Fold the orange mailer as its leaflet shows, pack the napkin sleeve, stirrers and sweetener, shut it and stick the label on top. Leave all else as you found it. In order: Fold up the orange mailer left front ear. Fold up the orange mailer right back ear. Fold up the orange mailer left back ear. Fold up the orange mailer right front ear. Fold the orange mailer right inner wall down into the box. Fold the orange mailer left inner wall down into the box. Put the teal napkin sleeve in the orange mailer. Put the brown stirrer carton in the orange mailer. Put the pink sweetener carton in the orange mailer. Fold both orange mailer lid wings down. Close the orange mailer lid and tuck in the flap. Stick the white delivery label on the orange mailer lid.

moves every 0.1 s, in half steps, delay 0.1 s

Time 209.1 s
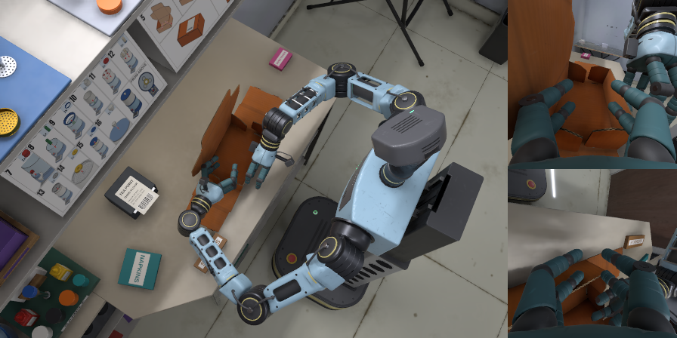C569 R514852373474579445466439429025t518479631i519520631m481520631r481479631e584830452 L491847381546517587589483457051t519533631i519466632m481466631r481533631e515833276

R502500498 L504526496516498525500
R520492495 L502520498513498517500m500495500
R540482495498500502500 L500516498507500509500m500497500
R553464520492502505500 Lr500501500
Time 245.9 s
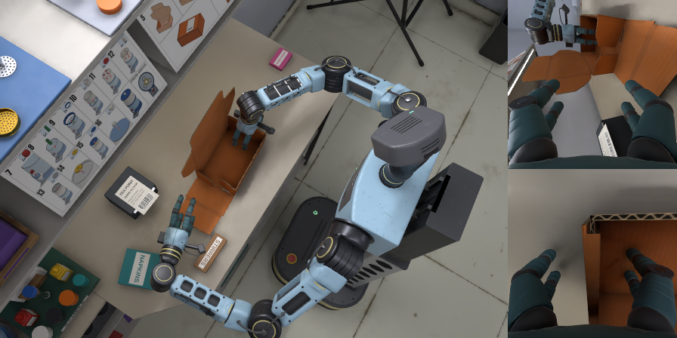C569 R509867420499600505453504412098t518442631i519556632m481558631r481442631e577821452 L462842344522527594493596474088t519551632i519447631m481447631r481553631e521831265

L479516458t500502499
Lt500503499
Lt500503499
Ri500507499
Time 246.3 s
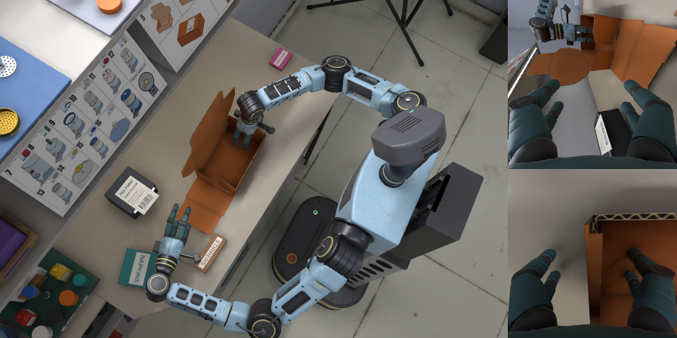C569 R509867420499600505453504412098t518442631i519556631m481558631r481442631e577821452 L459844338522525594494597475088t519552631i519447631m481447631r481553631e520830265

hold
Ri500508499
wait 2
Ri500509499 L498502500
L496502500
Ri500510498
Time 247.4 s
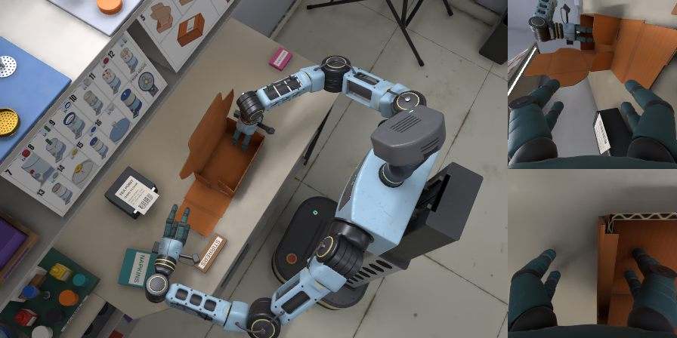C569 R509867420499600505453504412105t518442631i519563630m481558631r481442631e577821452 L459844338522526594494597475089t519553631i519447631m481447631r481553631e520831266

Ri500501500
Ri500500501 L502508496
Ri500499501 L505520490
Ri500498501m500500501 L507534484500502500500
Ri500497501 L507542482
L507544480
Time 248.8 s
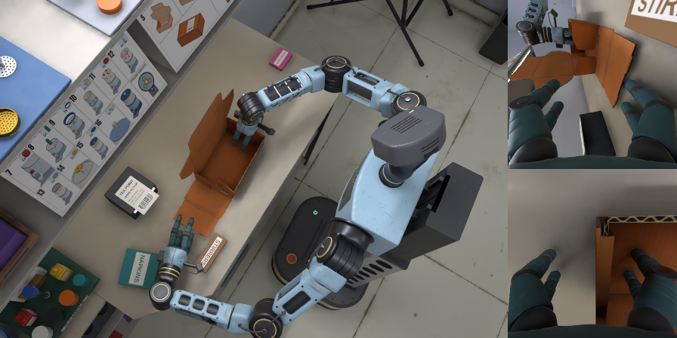C569 R508867420498600506453504412103t518442631i519561630m481557631r481442631e577821452 L461857334523525594493597476089t519552631i519447631m481447631r481552631e522833266

Ri500492503 L511506519
Ri500491503 L513494521t499503500r500503499
Rm500502500 L513476521t499504500
Ri500490503 L512460523r500504499
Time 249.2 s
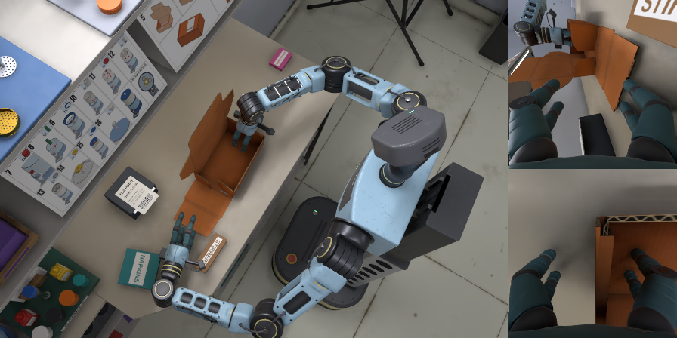C569 R508867420499600506453504412103t518442631i519561630m481558631r481442631e577821452 L462857336523526594493597475087t519551631i519447631m481447631r481551632e523834266

Rm500500501 L514450525t500502500r500502500
Ri500490503m500499500 L518444529r500500501
L522440534t501497501r500499500
L525434542t501495501
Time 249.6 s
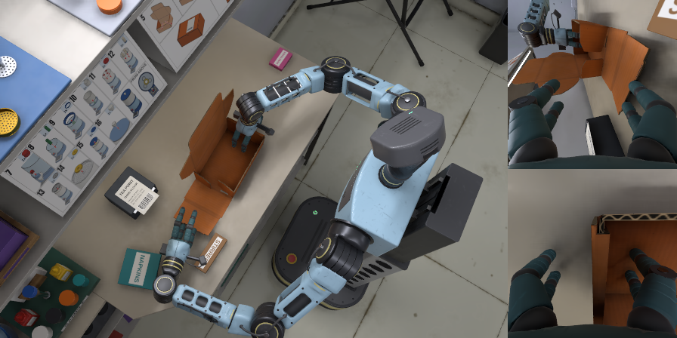C569 R508867419499600505453504412101t518442631i519559631m481559631r481442631e577821452 L463851338523527594493596474095t518558630i519447631m481447631r481554631e524832263

L529428550t501494501e499486488
L532426558t501495501
L536424563t501496501
Ri500490503 L539426569502500498500
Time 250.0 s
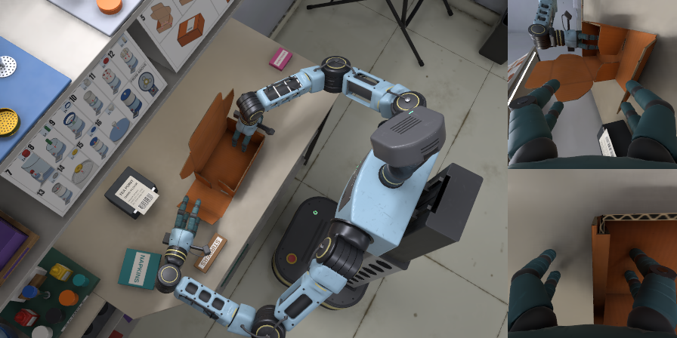C569 R508867420499600505453504412101t518442631i519559631m481558631r481442631e577821452 L467840345523527593493596474090t518553631i519447631m481447631r481553631e523830261

L545432575500500500500
Ri500489503 L549442581496500502500
L550454588492500503500
L552466592488500503500t501500500
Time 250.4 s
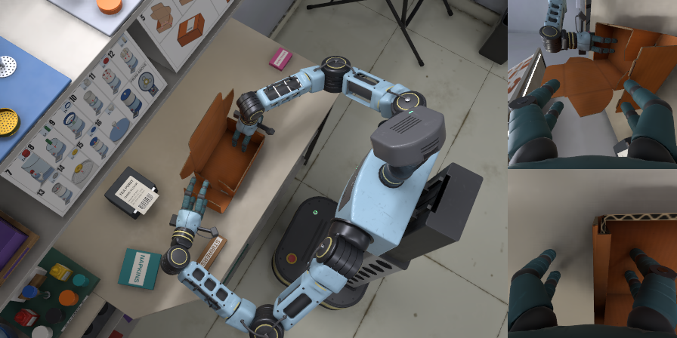C569 R508867420499600505453504412102t518442631i519560631m481558631r481442631e577821452 L473830356523528593493596473088t519551631i519447631m481447631r481553631e522828262

Ri500488503 L552480594486500503500t500501500e470492532
L540490559492502501500
L520494497504508498500
L494512441514514495500t500502499
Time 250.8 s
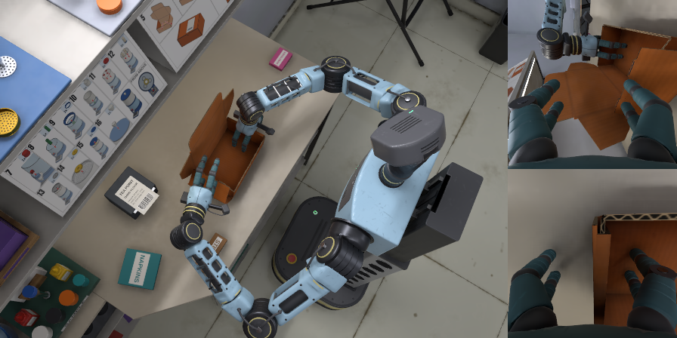C569 R508867420499600505453504412102t518442631i519559631m481558631r481442631e577821452 L480826370523535591491594467088t519551632i519447631m481447631r481553631e517827266

Ri500487504 L472538412518520493500
L462568415520524493500
L466590436520526493500t500501500
Ri500487503 L478600462518526493500
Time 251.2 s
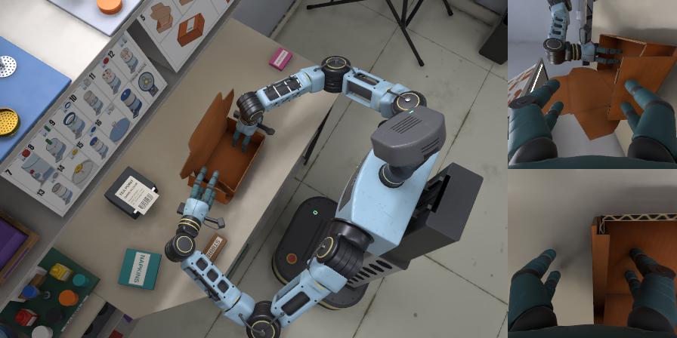C569 R508867420499600505453504412101t518442631i519559631m481558631r481442631e577821452 L478830359532527591491596475089t519553631i519447631m481447631r481553631e520829264

L493600485519524491500
L504584504517518491500
L513556521515512493500
L516526529513506493500e500516524
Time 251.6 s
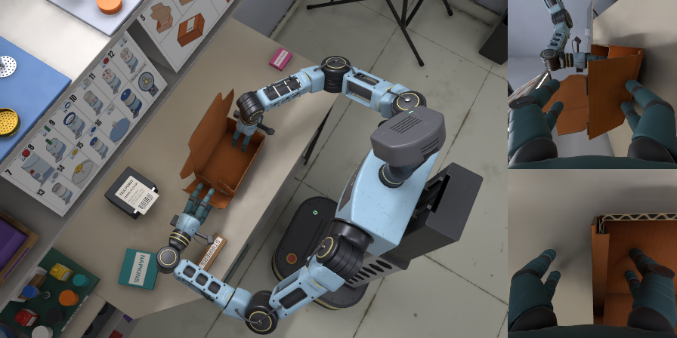C569 R508867420499600505453504412101t518442631i519558631m481558631r481442631e577821452 L476844355544515588493599486090t519554631i519447631m481447631r481553631e520836272

L520502531510502495500e503512514
L518488531511500493500e505512510
L518484529513500493500t500499500e507514513
Ri500487502 L518486529515500491500
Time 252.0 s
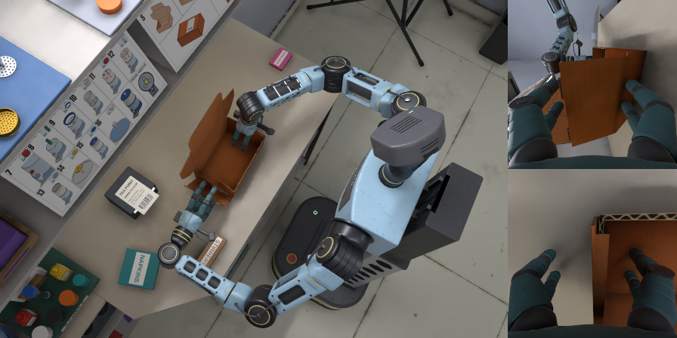C569 R508867420499600505453504412101t518442631i519559631m481558631r481442631e577821452 L478847359547508588496600493090t519554631i519447631m481447631r481553631e520839276

L518492531515500493500r500499501
L514496525511500493500
L511498519t500500501r500500501
hold
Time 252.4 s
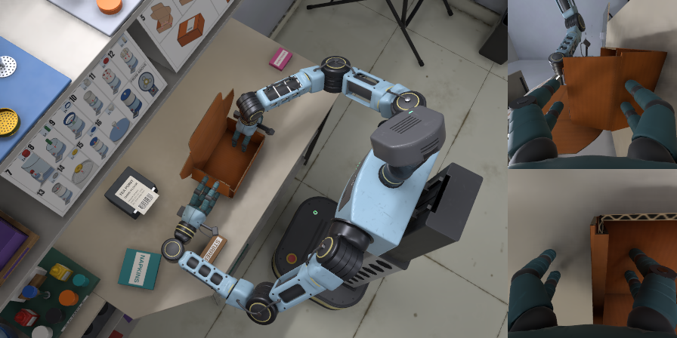C569 R508867420499600505453504412101t518442631i519558631m481558631r481442631e577821452 L480845363547500588499600500089t519553631i519447631m481447631r481552631e521841278

Ri500486503
hold
L502500502t500500499r500502499
hold
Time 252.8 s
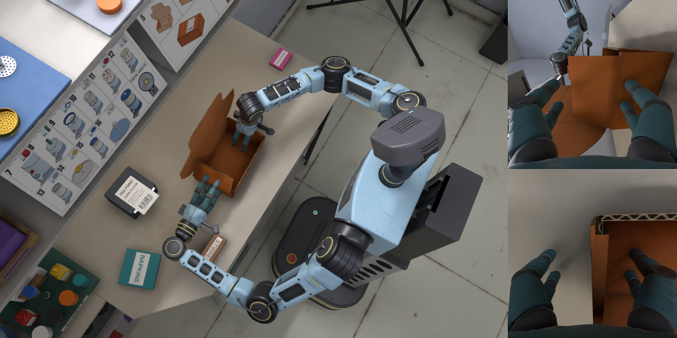C569 R508867420499600505453504412101t518442631i519558631m481558631r481442631e577821452 L481845364547498588501600501089t519553632i519447631m481447631r481552632e522842278

L502502504t500491498i500511496m500511496r500491497
Ri500486504 L502506506t500488493i500512493m500512493r500489494
L501508508t500486489i500514488m500514488r500487490
L501508508t500487489i500512491m500512491r500486490
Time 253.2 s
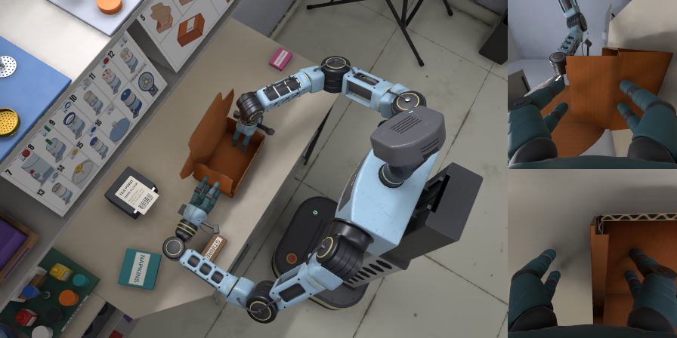C569 R508867420499600505453504412101t518442631i519559631m481558631r481442631e577821452 L481845364547498588501600501069t519543627i519457627m481457627r481545628e522842279

L504508506t500491499i500515497m500515497r500483497
L504508506498500502500t500486496i500523492m500523492r500474491
Ri500485503 L505508508494500506500t500483493i500527487m500527487r500471487
L507506511487500509500i500519489m500519489r500479489
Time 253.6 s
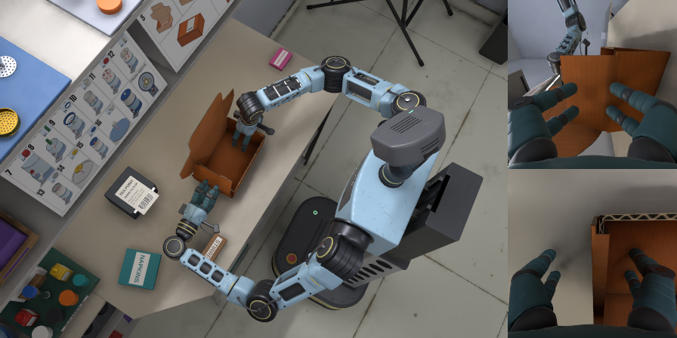C569 R508867420499600505453504412101t518442631i519559631m481558631r481442631e577821452 L481847365547499588500600501032t519526619i519478618m481478618r481523619e522842279

L509506515481500513500t500507496i500488498m500488498r500512497
L513508521475500514500t500514499i500481503m500480503r500519502
L514510525469500518500t500515499m500482503
Ri500485503 L514510527465500520500t500507500r500510501
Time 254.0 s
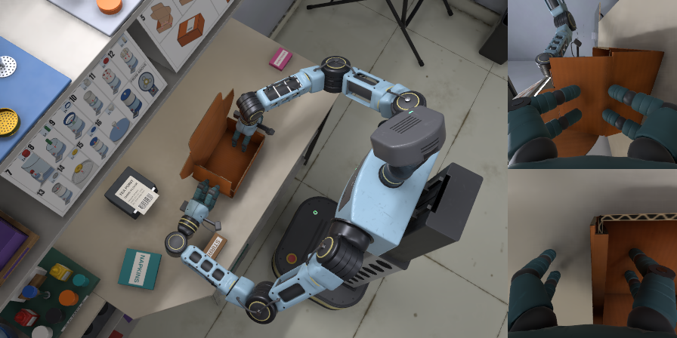C569 R508867420499600505453504412100t518442631i519558631m481558631r481442631e577821452 L482848367547511588494599491038t519529614i519475614m481475614r481524613e521841278

L514514527462500522500t500502501r500509502
L512514525460500525500t500501501i500498500r500507501
L510514523460498529500r500505501
L509514519458498531500
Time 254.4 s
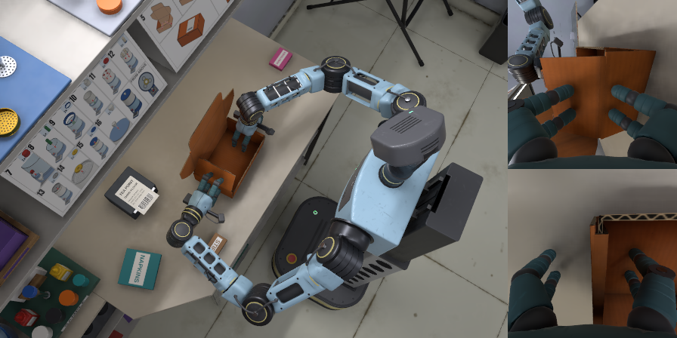C569 R508867420499600505453504412100t518442631i519558631m481558631r481442631e577821452 L484851371544534583483594471044t519530614i519470614m481470614r481530614e518837277

L507512517460498531500r500502500e474464494
L505512514460498533500r500500499
L505512514462496536500
L503512512461496537500
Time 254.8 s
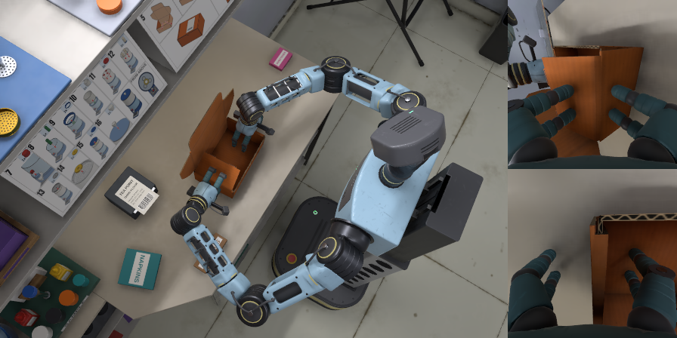C569 R508867420499600505453504412100t518442631i519558631m481558631r481442631e577821452 L485853373536558573469581451044t519530614i519470614m481470614r481530614e515832276

L501514512461494537500i500499501
L501514512463494540500
L499516512465492542500
L499518512465492542500
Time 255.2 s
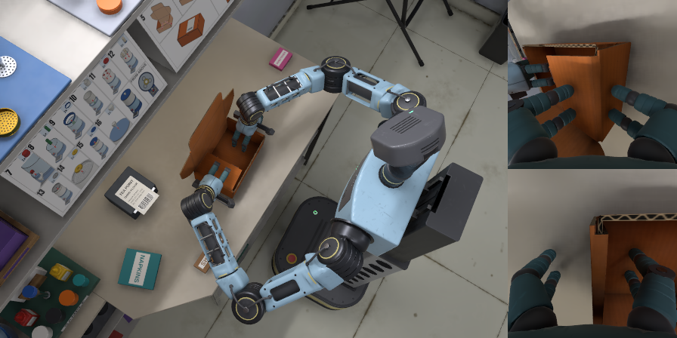C569 R508867420499600505453504412100t518442631i519558631m481558631r481442631e577821451 L485856374520578559456561434044t519530614i519470614m481470614r481530614e511828277

L497518510465490542500i500499501
L497520510465490542500
L495522510467488542500
L495522510467486542500
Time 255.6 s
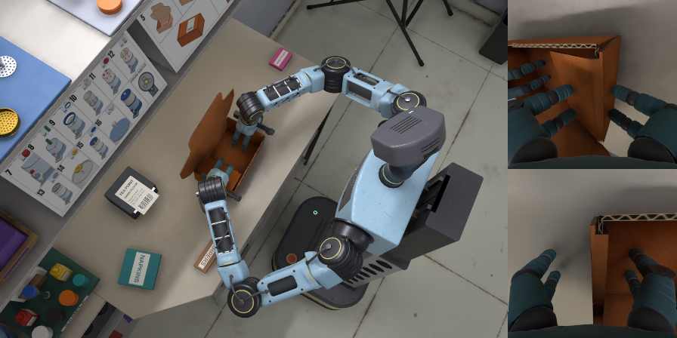C569 R508867420499600505453504412100t518442631i519558631m481558631r481442631e577821451 L484859375499590543449537422045t519530614i519469615m481470614r481530614e508826281

L498524506469486542500
L502526504473486542500
L504522502480488535500
Ri500484503 L504514502488492523500
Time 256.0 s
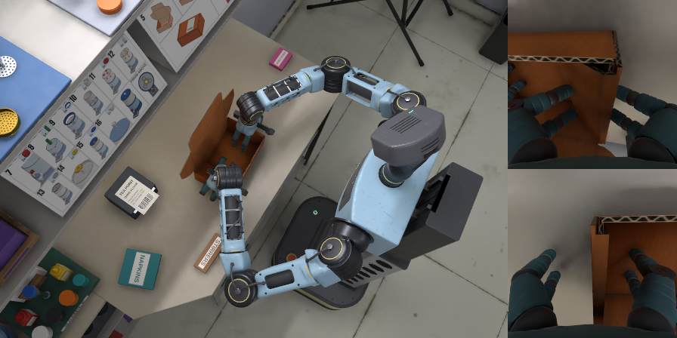C569 R508867420499600505453504412101t518442631i519558631m481558631r481442631e577821451 L483863376476593527450512414045t519530614i519469615m481470614r481530614e507826287

L502506500
Lr500501501
Li500501500
hold
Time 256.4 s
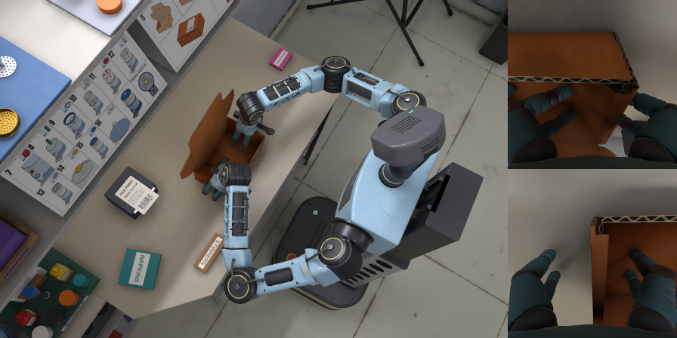C569 R508867420499600505453504412100t518442631i519558631m481558631r481442631e577821451 L483864376469592523451505413045t519530614i519469615m481470614r481531615e506827289

hold
L500504500t500496496i500499500m500504496r500496496
L498506498500500502500
L498508496t500501500
Ri500484503 L500506496502500504500t500502502m500503498r500501501
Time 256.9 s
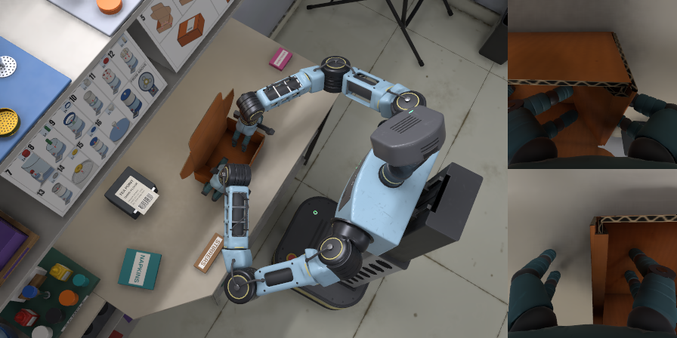C569 R508867420499600505453504412100t518442631i519558631m481558631r481442631e577821451 L482865375469592523451505413042t519527612i519469614m481473611r481528612e506827288

L500506496m500504499
L498506494i500499500m500504499
L496508494502500502500i500499500m500504499
L496508494i500499500m500506499
